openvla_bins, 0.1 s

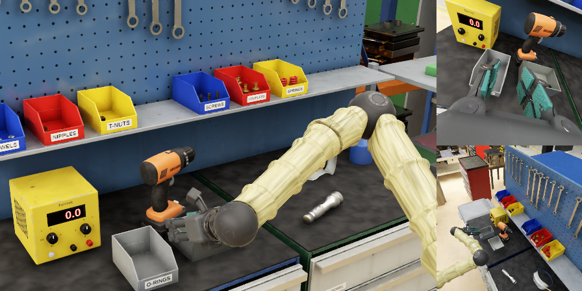R -79 182 1398, -49 13 86, 84 -19 51, 45. Camera 877, 2 -92 -39

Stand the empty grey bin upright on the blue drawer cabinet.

done
